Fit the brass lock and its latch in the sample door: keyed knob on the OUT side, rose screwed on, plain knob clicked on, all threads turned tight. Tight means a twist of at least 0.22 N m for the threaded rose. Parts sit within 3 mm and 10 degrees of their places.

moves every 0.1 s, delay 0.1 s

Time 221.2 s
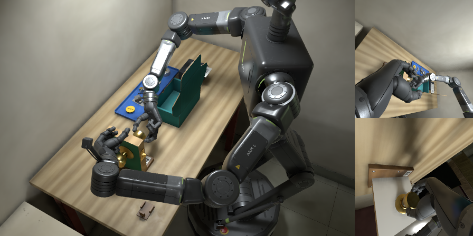C548 R463755457452500412562571466043t515517624i524576625m506576625r490540561l479539555e506702568 L454703417549510587578450462045t515483624i523423626m506423626r490460566l478461560e528698363

R502499503
R503499504r500501497l500500498
R503499505
Rr500501498l500501498
R503499505
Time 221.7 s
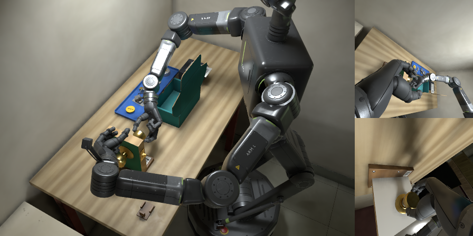C548 R464755457452500412562571466043t515517624i524576625m506576625r490541558l479540553e506702569 L454703417549510587578450462045t515483624i523423626m506423626r490460566l478461560e528698363

hold
Rt501526494r500501499l500501499
hold
Rt501522495i499488498m500488497
R502499503t500509499i499495500m500495499
R502499502t500499500i500501500m500501500r500499501l500499501
R501499501t500499500
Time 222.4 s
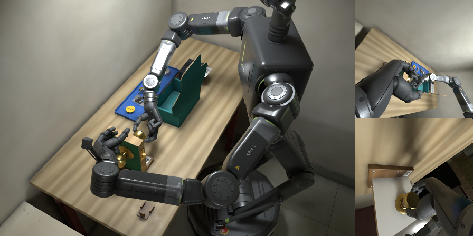C548 R464755457452499412562571466045t515516624i524577626m506577626r490541557l478541551e506702569 L454702417549510587578450462045t515483624i523423626m506423626r490460566l478461560e528698363

Rt500499500i500502500m500502500
R501499502t500498500i500502500m500502500
R502499502t500495500i500504500m500504500
R503499505t500490500i500509500m500509500r500500503l501499503
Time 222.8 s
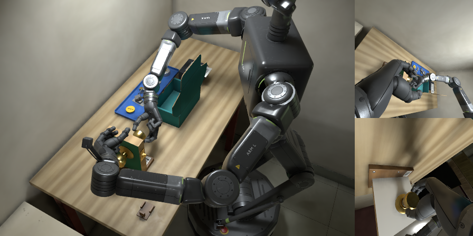C548 R464755458452500412562571466051t515514624i524580626m506580626r490541558l478540552e506702569 L454703417549510587578450462045t515483624i523423626m506423626r490460566l478461560e528698363

R505498507t500490500i499510500m500510500r500499504
R507494512
R509488514t500497500r500500502l500500502
R508477514r500500502
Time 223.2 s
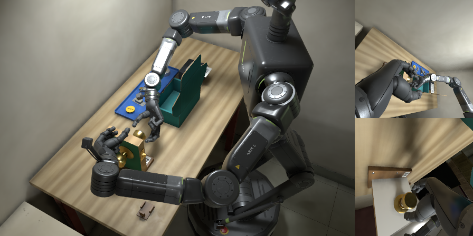C548 R466753461452500412562571466070t515504625i523589626m506590626r490540562l478539555e507700573 L454703417549510587578450462045t515483624i523423626m506423626r490460566l478461560e528698363

R507467511r500500502l500500502
R505459509r500500502
R505455508r500500502l501500502
R504454508r500500502
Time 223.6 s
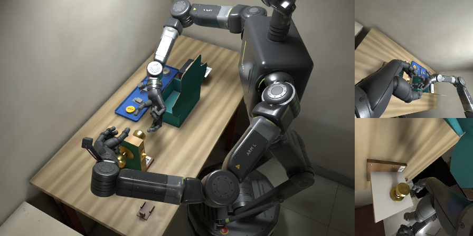C548 R468739465452500412562571466071t515504625i523589626m506590626r490540564l478539557e508689579 L454702417549510587578450462045t515483624i523423626m506423626r490460566l478461560e528698363

R505457508l500500502
R504466507r500500501
R504475505l500500501
R502486503
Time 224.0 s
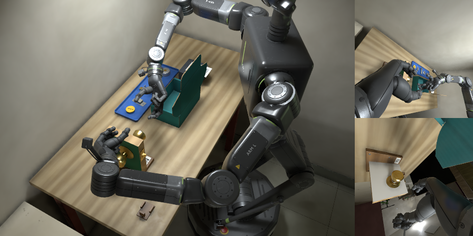C548 R469725467452500412562571466071t515504625i523589626m506590626r490540566l478539559e509678582 L455702417549510587578450462045t515483624i523423626m506423626r490460566l478461560e528698363

R501493502
hold
hold
hold
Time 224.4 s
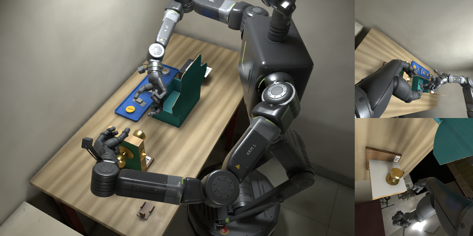C548 R469724467452500412562571466071t515504625i523589626m506590626r490540566l479539559e509677583 L454703417549510587578450462045t515483624i523423626m506423626r490460566l478461560e528698363

hold
hold
hold
hold
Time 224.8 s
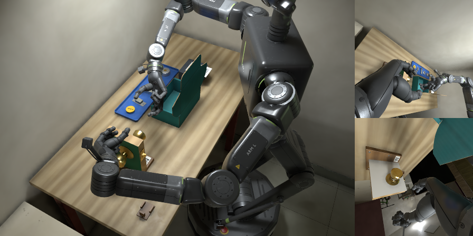C548 R469724467452500412562571466071t515504625i523589626m506590626r490540566l479539559e509677583 L454702417549510587578450462045t515483624i523423626m506423626r490460566l478461560e528698363

hold
hold
hold
hold
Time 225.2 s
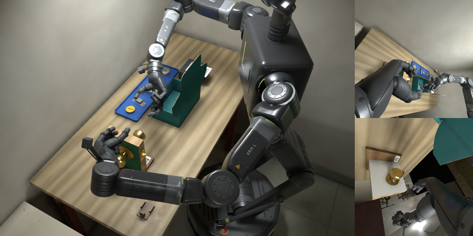C548 R469724467452500412562571466071t515504625i523589626m506590626r490540566l479539559e509677583 L454702417549510587578450462045t515483624i523423626m506423626r490460566l478461560e528698363

done
